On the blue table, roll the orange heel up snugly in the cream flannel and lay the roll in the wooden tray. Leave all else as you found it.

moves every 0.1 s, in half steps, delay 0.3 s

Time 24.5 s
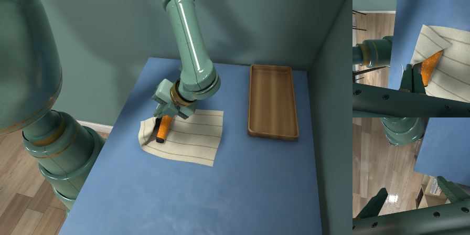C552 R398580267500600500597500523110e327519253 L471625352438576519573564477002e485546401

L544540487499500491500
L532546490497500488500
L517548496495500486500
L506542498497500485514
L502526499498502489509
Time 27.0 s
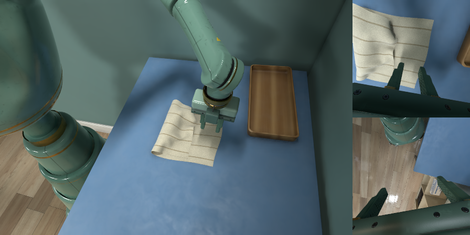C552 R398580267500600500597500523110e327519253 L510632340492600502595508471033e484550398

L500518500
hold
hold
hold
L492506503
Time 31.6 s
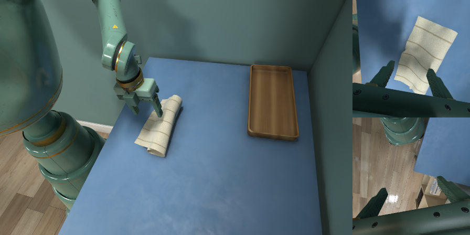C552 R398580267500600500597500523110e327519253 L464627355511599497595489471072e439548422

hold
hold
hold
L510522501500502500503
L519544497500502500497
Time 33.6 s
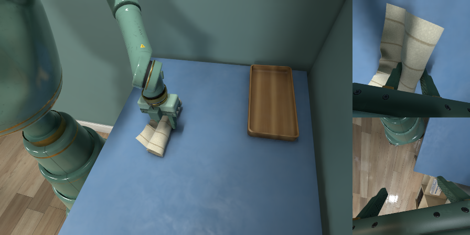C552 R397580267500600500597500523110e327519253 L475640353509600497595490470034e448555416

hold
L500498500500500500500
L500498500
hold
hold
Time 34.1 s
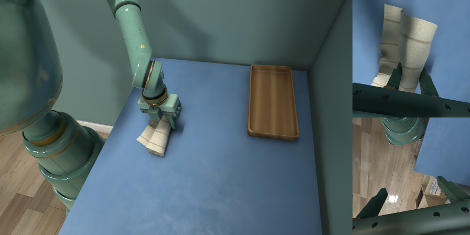C552 R398580267500600500597500523110e327519253 L475640353510599497595490470034e448555416

hold
L500470500503500508500
L500440500505500518500
L501422502507498524500
L502416503508494526500
L508422504507486524500
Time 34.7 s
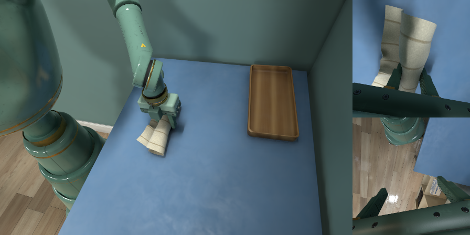C552 R398580267500600500597500523110e327519253 L475638353508600498595492470034e449554416

L514436507506476523500
L518456509504468517500e525476505
L521472510502464513500e496496505
L522484512501464509500e476512504
L522490512501464504500e478510503
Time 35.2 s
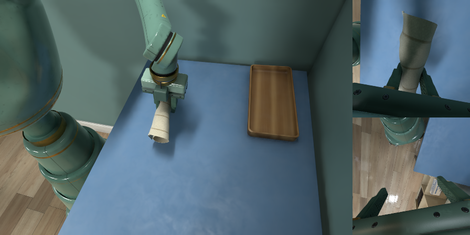C552 R398580267500600500597500523110e327519253 L477619354486599503597514481034e464545418

L521494513501464504500e475512502
L521494513499462506500e471516500
L521494510498462504500e476512500
L522496512499464503500e485504503
L521496513498464504500
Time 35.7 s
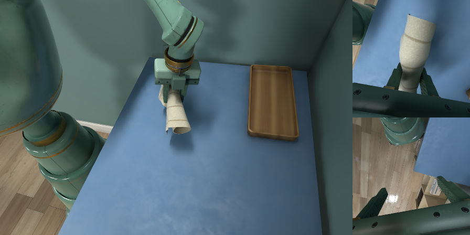C552 R398580267500600500597500523110e327519253 L483614356478598497597522514034e460546419

L521494513498464504500
L522494512498464504500
L522496512498462504500e481512496
L521496510498462504500e470526491
L521496510497464502500e476520492
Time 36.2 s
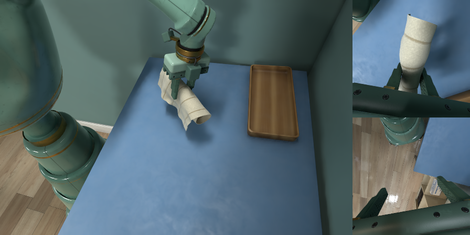C552 R398580267500600500597500523110e327519253 L489613359477597488585526545034e455547420

L521496510497464502500e484508498
L522496512497462502500
L525498512497462502500
L525498512497464502500
L522498512497464502500
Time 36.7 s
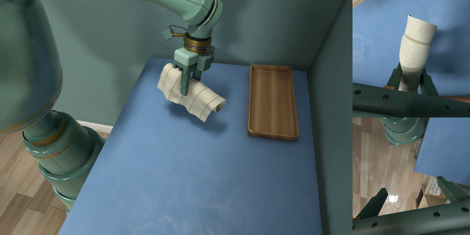C552 R398580267500600500597500523110e327519253 L495612362480595478564530570034e450550419

L521498510496464501500
L524498510496462501500e484510494
L524500510496462501500e484512491
L524500510496464501500e486510493
L525500512496464501500e487510495
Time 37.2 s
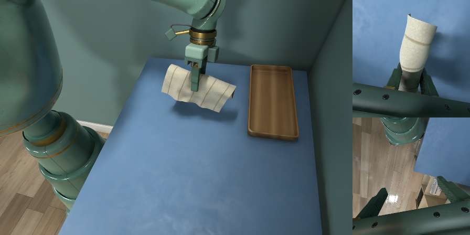C552 R398580267500600500597500523110e327519253 L501612365487594469536534587034e447550420

L526500509496462501500
L526500509496462501500
L526500509494464499500
L525502512494464499500
L525502512496462498500
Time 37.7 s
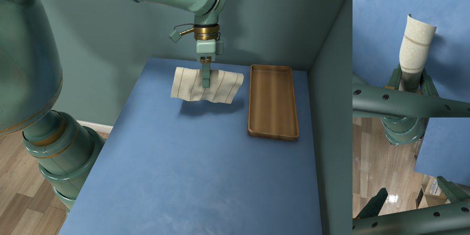C552 R398580267500600500597500523110e327519253 L508612368498593462504538592034e443553418

L527502511496462498500e486518486
L527502508496462498500e486520483
L526504509496464498500e489518483
L527504511496464498500
L527504511496462498500
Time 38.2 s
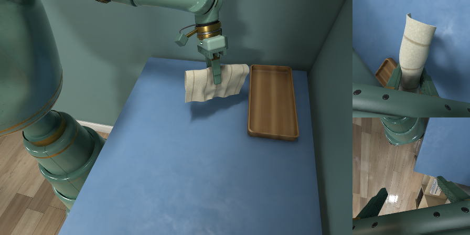C552 R398580267500600500597500523110e327519253 L515613371513591460473542587034e440556415

L527504508496462498500
L527504508498462497500
L527504511497464495500
L527504511497464495500e494514484
L527504508498462497500
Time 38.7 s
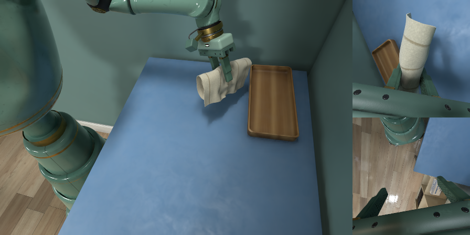C552 R398580267500600500597500523110e327519253 L522614374527589463446546571034e437561411

L527504508498462497500
L527504511497464495500
L527504511498464494500
L526504509499464496500
L523504509499466496500
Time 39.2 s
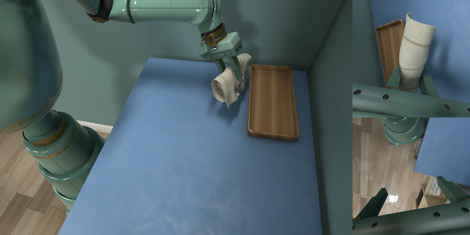C552 R398580267500600500597500523110e327519253 L530616376541587473427549547034e437565406

L516502506501474497500
L512500504499482498500
hold
hold
hold
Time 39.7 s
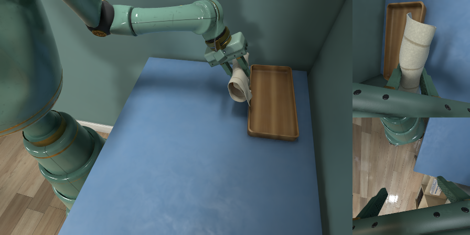C552 R398580267500600500597500523110e327519253 L536617379551585486418553523034e437571398

hold
hold
hold
hold
hold
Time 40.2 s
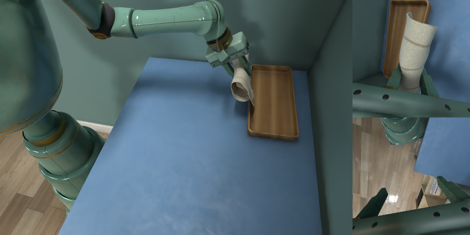C552 R398580267500600500597500523110e327519253 L537617379552585487418553520034e437572397

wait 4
L517518486500498500500
L535538474503496501500
L546546469503496501500
L551544468
L555536475500498500500
L559530480
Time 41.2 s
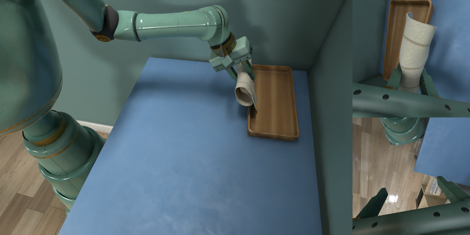C552 R397580267500600500597500523110e327519253 L541621376552585488417553519034e441573393

L559526484
L556526486
L542528491
L529526493
L514516495
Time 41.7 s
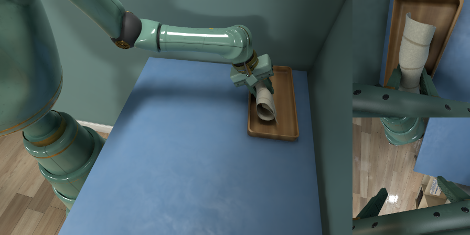C552 R398580267500600500597500523110e327519253 L556632370551585489417552518034e457574385

hold
hold
hold
hold
hold
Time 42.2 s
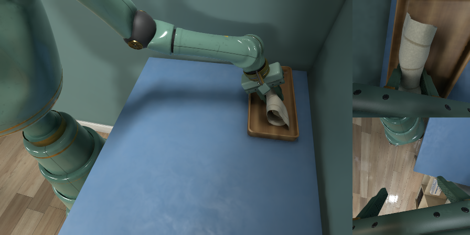C552 R398580267500600500597500523110e327519253 L563637369552585490417553518034e465572381

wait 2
L503494501500500500520
L503488501500500500521
L489472502
L476458507500500500507
L470444508
L467436508500500500518
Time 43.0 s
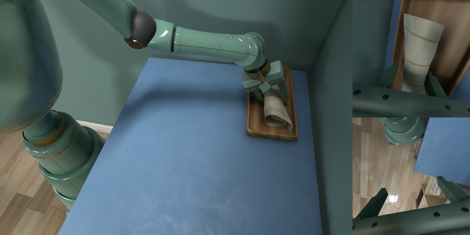C552 R398580267500600500597500523110e327519253 L563635369551585490417553518055e465572382

L468426507500500500500
L473418506500500500519
L477416506
L480420506498500501511e492490524
L484434506
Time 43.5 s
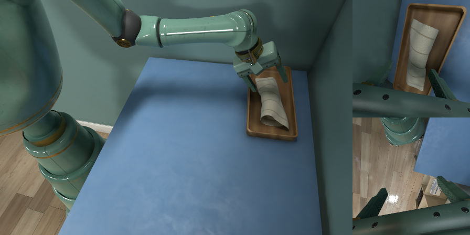C552 R398580267500600500597500523110e327519253 L555618370552585490417553518095e456573387

L488452503500500500500
L494474502
L498490501
hold
hold
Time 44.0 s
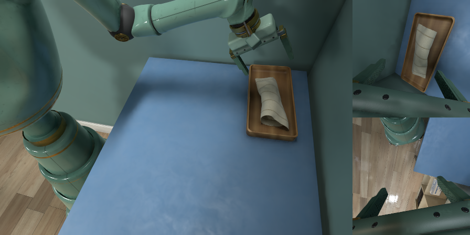C552 R398580267500600500597500523110e327519253 L550601371552585490417553518110e453572392

hold
hold
hold
hold
hold
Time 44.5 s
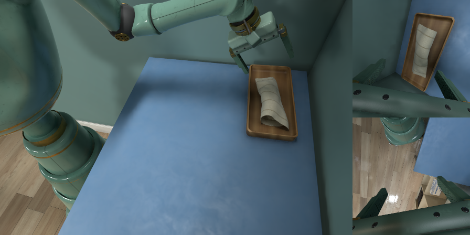C552 R398580267500600500597500523110e327519253 L550601371552585490417553518110e453572392

hold
hold
hold
hold
hold
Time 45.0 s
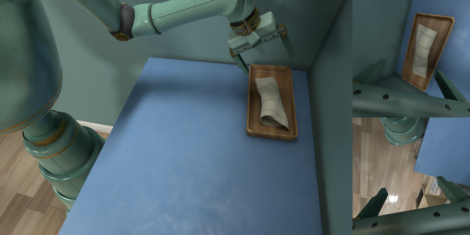C552 R398580267500600500597500523110e327519253 L551601371552585490417553518110e453572392

done
